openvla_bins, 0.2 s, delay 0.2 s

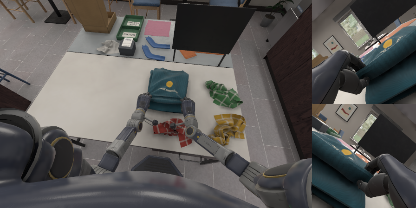R 171 -4 846, -2 -21 98, -2 -98 -21, 5, tips 19 39 123, 22 61 126, 4 58 125, -13 53 121, -28 55 109. L -43 -31 860, 16 -19 97, -19 96 22, 5, tips 15 -40 122, 21 -60 125, 4 -61 125, -12 -55 122, -27 -56 109. Base. Head 8 62. Camera 1612, 0 -47 -88

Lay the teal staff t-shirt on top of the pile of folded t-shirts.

128 128 128 128 128 128 0 128 128 128 128 128 128 128 128 128 128 128 128 128 128 128 128 128 128 128 128 128 1 128 128 128 128 128 128 128 128 128 128 128 128 128 128 128 128 128 128 128 128
